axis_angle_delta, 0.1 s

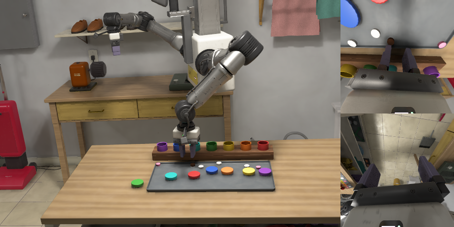R 453 -251 330, 0 0 -100, 0 -100 0, 94. L 257 592 56, 0 0 -100, 89 -46 0, 30. Base. Camera 546 2113 763, -14 -93 -33, -98 18 -8

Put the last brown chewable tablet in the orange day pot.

right position: 0.0 0.0 0.0
left position: -0.6 2.1 -1.4; rotation: 0.14 -0.01 -0.99 3.5
base: 0.0 0.0 0.0
